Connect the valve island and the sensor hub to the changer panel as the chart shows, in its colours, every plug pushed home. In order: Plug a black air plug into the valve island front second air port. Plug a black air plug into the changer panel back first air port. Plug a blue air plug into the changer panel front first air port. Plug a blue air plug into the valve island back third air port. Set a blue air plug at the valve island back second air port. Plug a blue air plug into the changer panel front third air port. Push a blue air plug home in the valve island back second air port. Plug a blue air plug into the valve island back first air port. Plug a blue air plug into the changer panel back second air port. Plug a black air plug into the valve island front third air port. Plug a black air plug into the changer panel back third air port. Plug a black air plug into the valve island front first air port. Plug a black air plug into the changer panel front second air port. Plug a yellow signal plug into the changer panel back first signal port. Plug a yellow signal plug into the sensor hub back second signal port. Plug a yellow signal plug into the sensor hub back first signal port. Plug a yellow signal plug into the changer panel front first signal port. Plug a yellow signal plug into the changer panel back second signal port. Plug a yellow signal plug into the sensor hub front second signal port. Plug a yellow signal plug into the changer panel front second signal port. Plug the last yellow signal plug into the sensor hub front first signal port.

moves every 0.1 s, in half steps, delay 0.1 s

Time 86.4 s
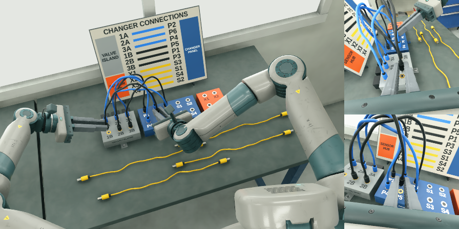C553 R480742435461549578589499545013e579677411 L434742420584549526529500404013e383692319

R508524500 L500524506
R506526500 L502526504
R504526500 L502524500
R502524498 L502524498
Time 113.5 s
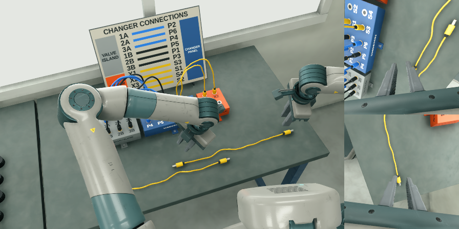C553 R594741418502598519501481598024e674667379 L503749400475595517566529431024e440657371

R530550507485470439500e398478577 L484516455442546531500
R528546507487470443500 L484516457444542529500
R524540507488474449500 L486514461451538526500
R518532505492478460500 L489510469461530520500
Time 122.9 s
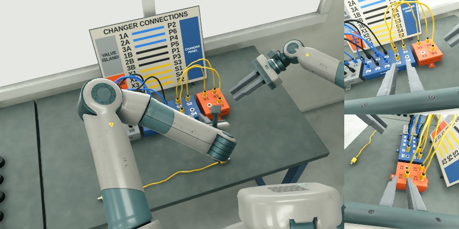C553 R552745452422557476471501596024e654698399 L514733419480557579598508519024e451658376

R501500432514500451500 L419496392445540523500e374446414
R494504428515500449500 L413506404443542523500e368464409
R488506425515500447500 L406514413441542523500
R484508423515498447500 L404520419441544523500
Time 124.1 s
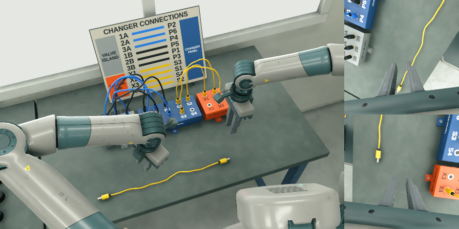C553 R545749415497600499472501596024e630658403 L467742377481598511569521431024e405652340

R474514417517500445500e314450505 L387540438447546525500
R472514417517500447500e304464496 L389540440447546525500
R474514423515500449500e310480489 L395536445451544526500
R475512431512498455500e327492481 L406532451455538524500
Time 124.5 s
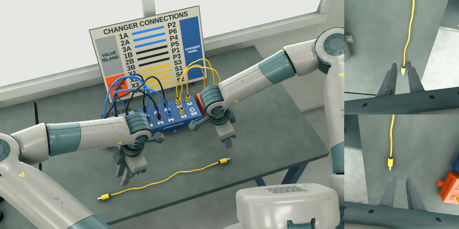C553 R542751404524597507472500596024e602649404 L451748369470595492550508414024e400657337

R481510443510500462500 L426526460465532520500
R488506457507500474500 L447518473475522515500
R493504472505500484500 L469508482484514509500
hold
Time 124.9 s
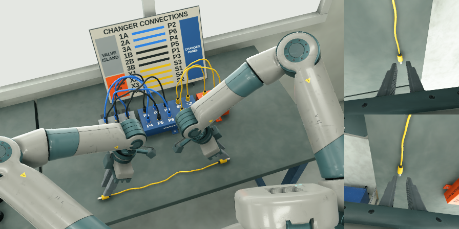C553 R538753394545588513472500596024e577647401 L438753362458588479532493406024e399661337

L496500496
hold
hold
hold
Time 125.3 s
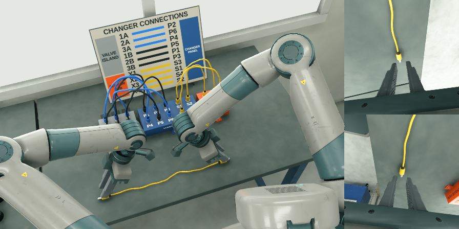C553 R537754392548587514472500596024e573648400 L436753361455586476530489405024e398662337

hold
hold
R504498500 L504498498
L506498498
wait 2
R504500498
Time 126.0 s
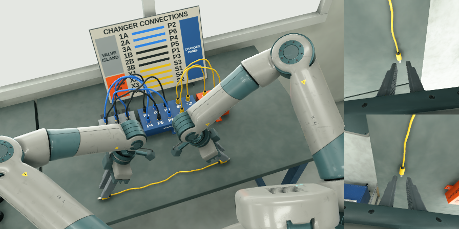C553 R538754392548587514472500596024e574648400 L436753361455586476530489405024e399662338

hold
hold
R502514496500500502500 L502512500502502498500
R500530496500500504500 L500528502
R500544494 L500542502
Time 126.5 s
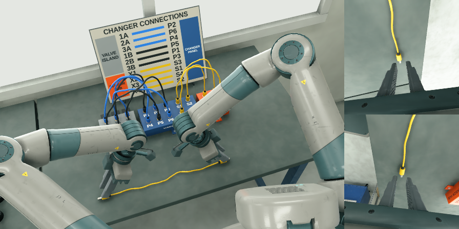C553 R538754392548587514471500596024e574648400 L436754361455586477529490405024e399662338

R500548496 L500546502500500498500
R502540498 L502540500
R502530498 L502528498
R502516498 L502516498
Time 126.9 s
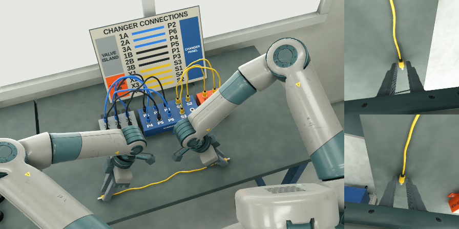C553 R538762392547587514472500596024e572653402 L436761361456587477529489405024e398667339

R502508498500500502476 L502508498502500500476
hold
R502502498
hold
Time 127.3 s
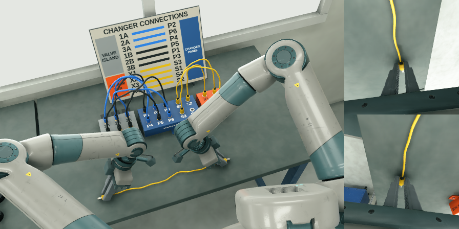C553 R538764392546588514472500596013e572654403 L436763361456587477529490405013e398668340

hold
R502500498
R502496498 L502496498
R502484498 L502482498
R504466500500500504500 L506466500502498498500e502478492
R513444513503506516500 L519446517512490491500
R525430527506514532500 L534434536525482479500
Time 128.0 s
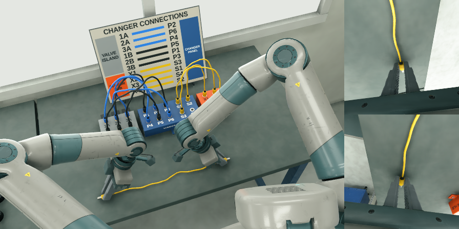C553 R538762392546588514471500596013e573653402 L436761361457587478529490405013e398667339

R536428546510524549500e670444496 L549434554538472470500
R543434554511528559500e705460492 L559440569548466462500
R545444562513530565500e719478483 L564450577552462457500
R545452562513532567500 L568456581554460455500
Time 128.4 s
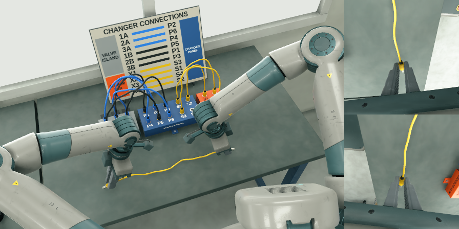C553 R542751398527595514482491598013e596644402 L442752369471595489540502409013e394662331

R543456564513532567500 L572462584556460455500
R539460564515532567500 L576466584556460455500
R535464566515532567500 L582470586556460455500e483524477
R531466566515532567500 L586472588554458455500e488524491
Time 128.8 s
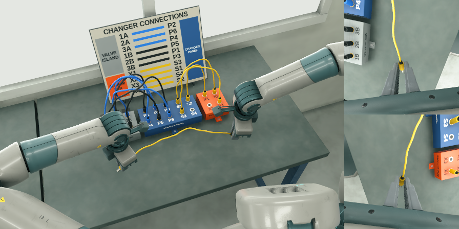C553 R548744408494598519505482598013e631646398 L453746382494599515562515423013e389665323

R525470565515532567500 L592474591554458457500
R517470565515532565500 L596476593554460459500
R507474564513532563500e608584453 L605478595552460461500
R497478562513532559500 L613480598550462460500
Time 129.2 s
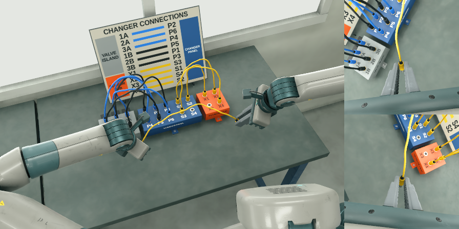C553 R552739419463588530530481594013e659658389 L466742397509589544581519445013e389668324

R483482559513532555500 L623484598548462462500e560554619
R473486559513530553500 L629486600546464464500e583562636
R459488558514528549500 L633488603544466468500e607570647
R449494558512526545500 L637490603541466472500e627578652
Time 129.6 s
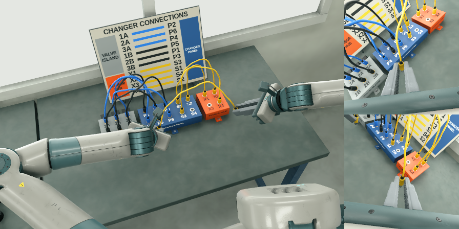C553 R551737428446574541548487586013e669671385 L482739411513575565593514466013e397675340

R437500559512526541500 L637494607537468474500e637580643
R427508562510524535500 L629502606533470478500e642582627
R421522564509518526500 L603512599527478483500e623570596
R421532564505512518500 L572520586519484489500e591556565
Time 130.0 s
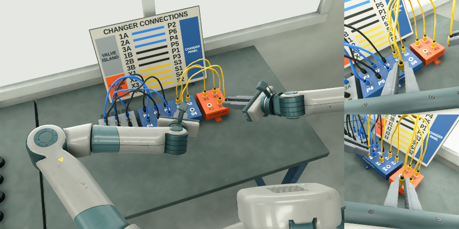C553 R542736439437555555564496577013e666684391 L505738431508556583599504488013e417687363

R435532553504506510500 L539520564
R452526536 L518518541
R471514519 L507510522
hold
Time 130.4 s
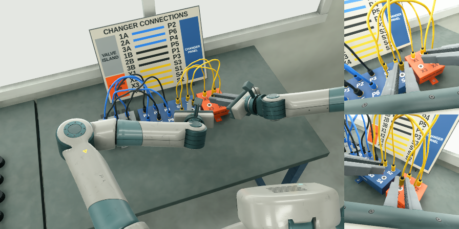C553 R532741448436549559568500573013e657693398 L514741442505549587600500495013e428694372

R494500502
hold
hold
hold
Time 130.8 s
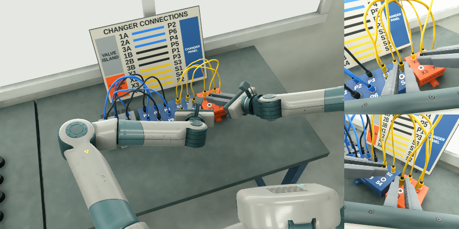C553 R529742450436549560568500573013e655694399 L514742445505549587600500495013e429694372

hold
hold
R496496496 L496498496
hold
hold
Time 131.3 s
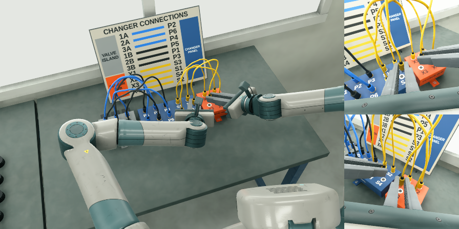C553 R529742450436549560568500573013e655694399 L514742445505549587600500495013e429694372

L498498498
R498498498
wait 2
R502508498502500500500 L494508498502500500500
R506516500e502514498 L490518498
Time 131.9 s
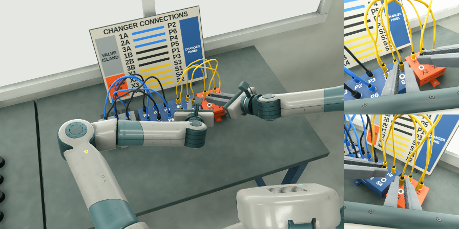C553 R529742450436549560568500573013e654694399 L514742445505549587600500495013e428695372

R506524500502500502500e500518498 L490526498
R504526500e502518498 L494528498502500500500
R500526498e498524500 L496526498
R500524498e500534498 L498526498
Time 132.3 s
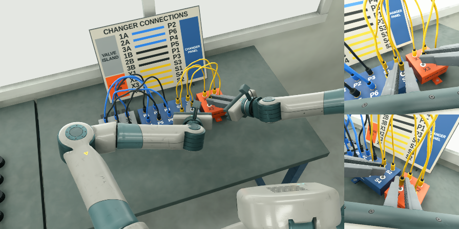C553 R530746450436548560568500573013e655696399 L513746445505548588600500495013e428697371

R498524496e498540498 L498526498
R500526498e500542496 L500526498
R498530498e498544498 L500532498e512490505
R498534498e498542496 L500536498e517462515
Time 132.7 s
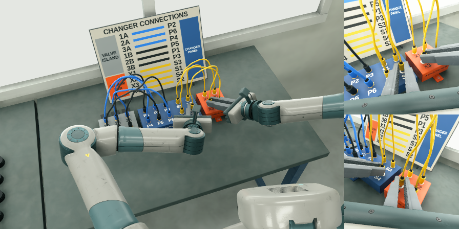C553 R530749450436547560568500573013e656702398 L513749444505547588600500495013e428700371

R498530498e494538498 L498530498e517454511
Re496530498 Le514464509
R498516498 L498514500
R498504498 L498506498
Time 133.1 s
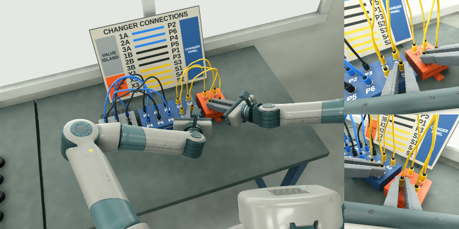C553 R530751450435545561568499573013e656708397 L513752444505545589600500495013e430695373

R498500498 L498502498
R498498498 L498498498
hold
hold
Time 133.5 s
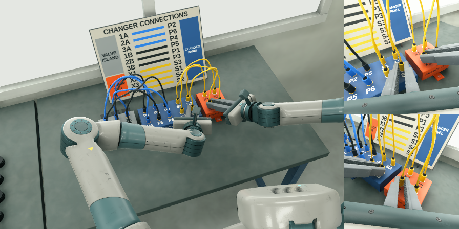C553 R530751450436547560568500573013e656708397 L513751444505547588600500495013e430693373

hold
R498498498500500498511 L498498498500500500511
hold
hold
